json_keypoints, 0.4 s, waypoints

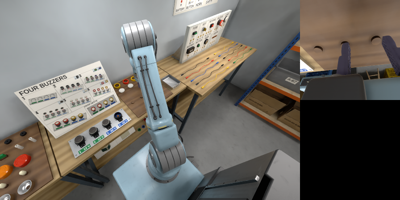R 520 -212 876, -1 1 -100, 0 -100 -1, 51. Base. Camera -2 135 1467, 49 -41 -77, -65 -76 0
{"arm": {"points": [521.8, -213.7, 996.4, 520.3, -176.9, 876.9, 520.6, -247.7, 876.0]}, "base": [0.0, 0.0, 0.000]}

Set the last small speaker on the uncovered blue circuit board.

{"arm": {"points": [547.4, -321.0, 983.3, 546.6, -284.7, 863.5, 546.9, -355.5, 863.0]}}
